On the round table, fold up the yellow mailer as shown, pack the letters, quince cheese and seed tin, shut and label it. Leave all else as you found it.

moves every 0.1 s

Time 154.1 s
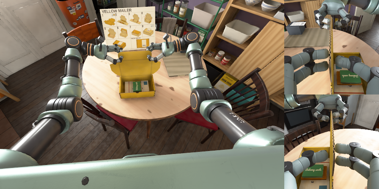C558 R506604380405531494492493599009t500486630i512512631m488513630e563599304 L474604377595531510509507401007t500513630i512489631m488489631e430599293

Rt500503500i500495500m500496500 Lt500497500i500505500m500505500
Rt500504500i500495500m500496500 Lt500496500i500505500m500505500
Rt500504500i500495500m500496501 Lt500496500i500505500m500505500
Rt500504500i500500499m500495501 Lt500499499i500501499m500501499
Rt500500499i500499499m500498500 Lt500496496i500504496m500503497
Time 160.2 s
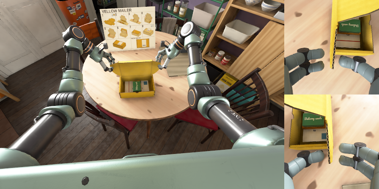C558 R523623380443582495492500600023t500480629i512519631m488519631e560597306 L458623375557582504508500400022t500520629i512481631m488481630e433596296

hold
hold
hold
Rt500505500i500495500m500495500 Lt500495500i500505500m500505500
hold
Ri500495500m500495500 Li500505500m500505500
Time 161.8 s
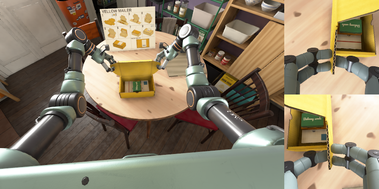C558 R522624380443582496492500600000t500489629i512506630m488506631e559597306 L458624375557582505508500400000t500510629i512494631m488494630e433596295

Rt500509494m500493495 Lt500492494m500507496
R500499498t500509495i500493497m500492496 L500499498t500491495i500508496m500508496
R501501498 L500500498
R501501497500507500500 L500501497500493500500
R501501496500520500500i500493496 L500501496500480500500
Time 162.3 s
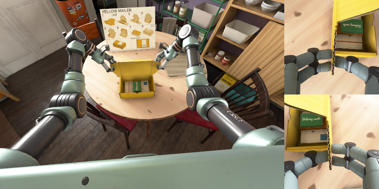C558 R522624380443582498495499600000t500490629i512505630m488506630e560598305 L459625375557582507511500401000t500509629i512495630m488494630e433598294

R500501493500530502500 L501501493500470498500
R500502491500533504500 L502501491501468495500
R498502490502534507500 L503502491503467492500
R497503489504534510500 L505502490505466490500
R495503489506532511500 L507502489507468490500
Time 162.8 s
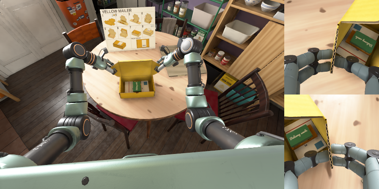C558 R521624378444576532548499588000t500490629i512505630m488506630e560616288 L459624373552576540562500421000t500510629i512495631m488494630e436615278

R493503489507529511500 L509503490508470489500
R491502490507523509500 L510502492508476490500
R489502491507518508500 L511502493508482491500
R487502493507513507500 L513501495508487491500
R486501494507508507500 L514501496508491491500
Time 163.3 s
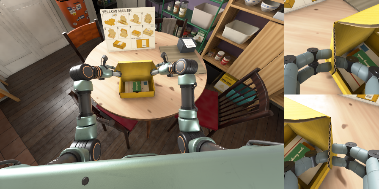C558 R518625374452563561578499563000t500491629i512508631m488506630e551626268 L463625369541561568587497451000t500510629i512493631m488494629e447626259

R488501496505504505500i500490494 L513500499506496493500i500510494m500508497
R491500498 L509499500503499496500i500513493
L507499500
R495499499
hold
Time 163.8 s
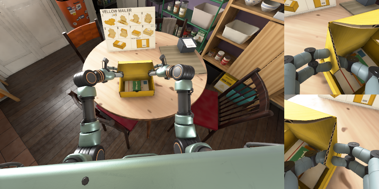C558 R516625373452558566581500559002t500490630i512511631m488506630e547627263 L465625369540555573589494455002t500510630i512490632m488493630e451627254

Rt500508495i500489495m500493497 Lt500491494i500512494m500506498
R497498500499498499500t500503498i500495498m500497499 L503498500498502503500t500496498i500505498m500503499
R500497501496497498500t500499500i500501500m500501500 L499497500495503507500t500501500i500500501m500499500
R504497502494494496500t500498500i500502500m500502500 L496497502494507508500t500502500i500498500m500498500
R507498503493490494500t500497500i500503500m500503500 L494498503493511508500t500504500i500497500m500497500
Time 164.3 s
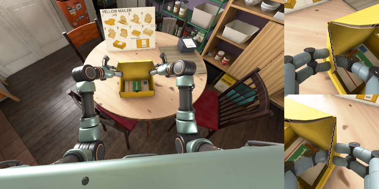C558 R517624373451564559577500563005t500488630i512512632m488509631e549626268 L464624369540563567586499450005t500512631i512489632m488492631e450626259

R508499505494485494500t500495500i500504500m500504500 L492498504493515507500t500505500i500496500m500496500
R509498505495483495500t500490500i500509499m500512499 L491498504494517505500t500510500i500491499m500489500
R514489497496487496500t500484499i500516499m500521498 L487489496496513503500t500516499i500484499m500482499
R519477488499493498500t500484500i500515499m500520499 L483477485498507502500t500515500i500484499m500479499
R516473488504490499500m500512500 L485473485504510502500i500489499m500487500
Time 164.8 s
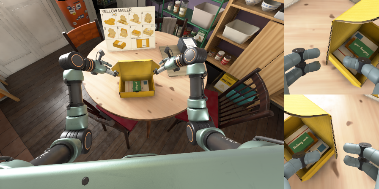C558 R524619372445570545562499578041t500471630i512528631m488529630e562621279 L458619366548570553574500433040t500529630i512472631m488472630e437621269

R510477496510481498500m500504501 L490477495510519504500i500495499m500495500
R503485508515471497500 L495485508515529506500
R498490516519464496500 L500490516518536507500t500501500
R495492518520462496500t500501499 L502491518519538507500t500500499
R495490518521461495500 L503490518520539507500
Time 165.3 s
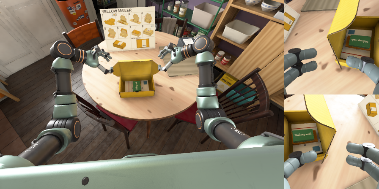C558 R524612377428564527510470595046t500468630i512531630m488531631e571614289 L457612372567564538525530408046t500532630i512469631m488469630e426614277

R494490517521461495500 L503491518520539507500
R494492516520461496500 L504492517520539507500
R494499513517467496500 L504498514517532506500
R496507510513477497500 L503506511512523505500
R498516504507488498500 L502517505507512503500
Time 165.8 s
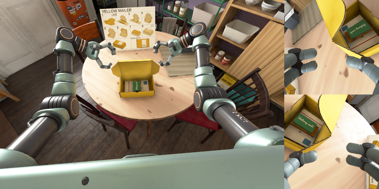C558 R521612384423563503459446573045t500468629i512531630m488531631e567598304 L459612379576563515471554421045t500532630i512469631m488469630e426597293

R499522500 L501522500
R500519498501499500500 L500519498
L499507498500500500500
L500501499
hold
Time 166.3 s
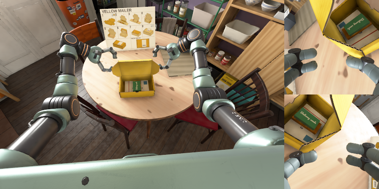C558 R521618384423563502457445572045t500468629i512531630m488531631e566599304 L459619379576563515469555422045t500532630i512469631m488469630e427598293

R500499499
R496499496 L504499495
R491499491 L508499491
R490501488 L510501488500499500500
R492502486 L509502487
